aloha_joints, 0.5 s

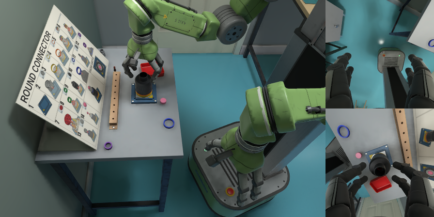R joints 5 -1 24 95 107 162 141, 465 -230 113, 0 0 -100, 79 -62 0, 60, tips 19 -38 147, 18 38 146, -18 37 146, -18 -38 147. L joints 1 -42 85 71 118 150 -153, 404 201 176, 0 0 -100, 0 -100 0, 126, tips 18 74 147, 18 -74 147, -18 -74 147, -18 74 147. Torso joints 756. Base. Camera 667 343 749, -26 -52 -81, -92 40 4
[0.011, -0.734, 1.481, 1.237, 2.058, 2.624, -2.665, 1.00, 0.018, 0.074, 0.147, 0.018, -0.074, 0.147, -0.018, -0.074, 0.147, -0.018, 0.074, 0.147, 0.083, -0.012, 0.417, 1.653, 1.870, 2.834, 2.452, 0.48, 0.019, -0.038, 0.147, 0.018, 0.038, 0.146, -0.018, 0.037, 0.146, -0.018, -0.038, 0.147, 0.756, 0.000, 0.000, 0.000]

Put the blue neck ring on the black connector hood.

[0.011, -0.732, 1.480, 1.235, 2.058, 2.624, -2.665, 1.00, 0.018, 0.074, 0.147, 0.018, -0.074, 0.147, -0.018, -0.074, 0.147, -0.018, 0.074, 0.147, -0.060, -0.206, 0.755, 1.494, 1.910, 2.790, 2.024, 0.48, 0.019, -0.038, 0.147, 0.018, 0.039, 0.146, -0.018, 0.038, 0.146, -0.018, -0.039, 0.147, 0.756, 0.000, 0.000, 0.000]
